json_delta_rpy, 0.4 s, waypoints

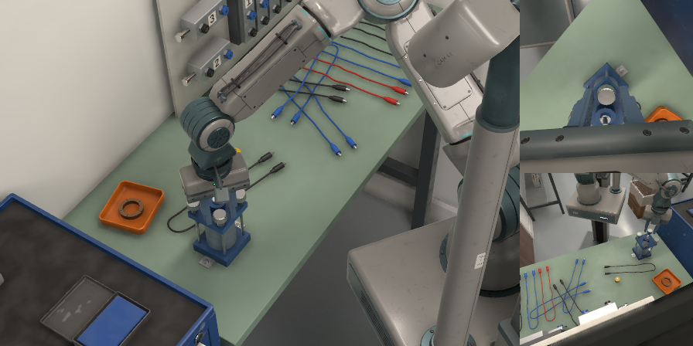R 299 411 146, -1 -1 -100, 4 100 -1, 34. Base. Camera -678 629 1336, 65 -20 -74, -34 -94 -5

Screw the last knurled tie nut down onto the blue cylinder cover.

{"arm": {"position": {"x": -0.3, "y": -0.4, "z": 0.0}, "rotation": {"roll": 0.4, "pitch": 0.0, "yaw": 57.7}}}
